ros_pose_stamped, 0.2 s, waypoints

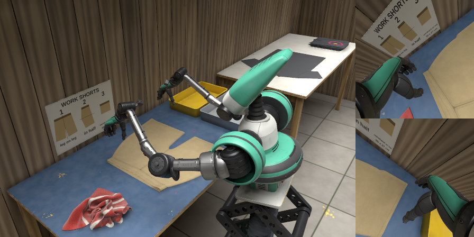R 698 -321 189, 1 0 -100, 99 -14 1, 96, tips 15 -12 123, 21 106 124, 4 106 125, -13 107 122, -28 104 102. L 701 116 191, 0 0 -100, -99 14 0, 57, tips 15 -11 124, 21 -83 125, 4 -83 125, -12 -83 122, -27 -85 109. Base. Camera -245 1096 1035, 45 -74 -50, -86 -51 -3
right_pose: {position: {x: 0.6977, y: -0.3214, z: 0.1891}, orientation: {x: 0.755, y: 0.656, z: 0.002, w: 0.003}}
right_gripper: {position: 0.0960}
right_thumb: {thumb_x: 0.0150, thumb_y: -0.0121, thumb_z: 0.1230}
right_index: {index_x: 0.0211, index_y: 0.1057, index_z: 0.1242}
right_middle: {middle_x: 0.0040, middle_y: 0.1064, middle_z: 0.1253}
right_ring: {ring_x: -0.0125, ring_y: 0.1068, ring_z: 0.1216}
right_little: {little_x: -0.0282, little_y: 0.1044, little_z: 0.1022}
left_pose: {position: {x: 0.7011, y: 0.1162, z: 0.1908}, orientation: {x: -0.658, y: 0.753, z: -0.002, w: 0.001}}
left_gripper: {position: 0.0569}
left_thumb: {thumb_x: 0.0150, thumb_y: -0.0110, thumb_z: 0.1243}
left_index: {index_x: 0.0209, index_y: -0.0825, index_z: 0.1251}
left_middle: {middle_x: 0.0041, middle_y: -0.0831, middle_z: 0.1251}
left_ring: {ring_x: -0.0124, ring_y: -0.0834, ring_z: 0.1216}
left_little: {little_x: -0.0274, little_y: -0.0853, little_z: 0.1095}
base: {forward: 0.0000, left: 0.0000, turn_left: 0.000}

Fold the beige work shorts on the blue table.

right_pose: {position: {x: 0.6993, y: -0.3217, z: 0.1619}, orientation: {x: 0.755, y: 0.656, z: -0.001, w: 0.001}}
right_thumb: {thumb_x: 0.0149, thumb_y: -0.0120, thumb_z: 0.1231}
right_index: {index_x: 0.0211, index_y: 0.1056, index_z: 0.1242}
right_middle: {middle_x: 0.0039, middle_y: 0.1063, middle_z: 0.1253}
right_ring: {ring_x: -0.0126, ring_y: 0.1067, ring_z: 0.1216}
right_little: {little_x: -0.0282, little_y: 0.1043, little_z: 0.1022}
left_pose: {position: {x: 0.7028, y: 0.1149, z: 0.1636}, orientation: {x: -0.657, y: 0.754, z: 0.000, w: -0.002}}
left_thumb: {thumb_x: 0.0153, thumb_y: -0.0117, thumb_z: 0.1243}
left_middle: {middle_x: 0.0041, middle_y: -0.0831, middle_z: 0.1253}
base: {forward: 0.0002, left: 0.0000, turn_left: 0.000}
